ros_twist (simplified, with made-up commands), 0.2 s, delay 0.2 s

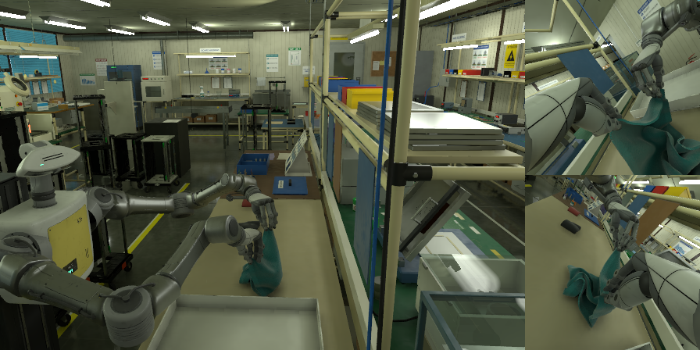R 687 79 942, 16 23 -96, 42 86 28, 1, tips 17 42 135, 26 58 136, 8 59 136, -11 51 131. L 732 232 989, 31 -48 -82, -45 68 -57, 0, tips 17 -40 135, 25 -53 135, 8 -56 136, -11 -51 132. Base. Camera 817 -1100 1560, -7 96 -27, 100 7 -1

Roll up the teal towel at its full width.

right_twist: {linear: {x: 0.058, y: 0.023, z: 0.155}, angular: {x: 0.33, y: -0.19, z: -0.53}}
right_gripper: {position: 0.000}
right_thumb: {thumb_x: 0.000, thumb_y: 0.000, thumb_z: 0.000}
right_index: {index_x: 0.000, index_y: 0.000, index_z: 0.000}
right_middle: {middle_x: 0.000, middle_y: 0.000, middle_z: 0.000}
right_ring: {ring_x: 0.000, ring_y: 0.000, ring_z: 0.000}
left_twist: {linear: {x: -0.002, y: 0.070, z: 0.091}, angular: {x: 0.04, y: 0.05, z: 0.40}}
left_gripper: {position: 0.000}
left_thumb: {thumb_x: 0.000, thumb_y: 0.000, thumb_z: 0.000}
left_index: {index_x: 0.000, index_y: 0.000, index_z: 0.000}
left_middle: {middle_x: 0.000, middle_y: 0.000, middle_z: 0.000}
left_ring: {ring_x: 0.000, ring_y: 0.000, ring_z: 0.000}
cmd_vel: {linear: {x: 0.000, y: 0.000}, angular: {z: 0.00}}
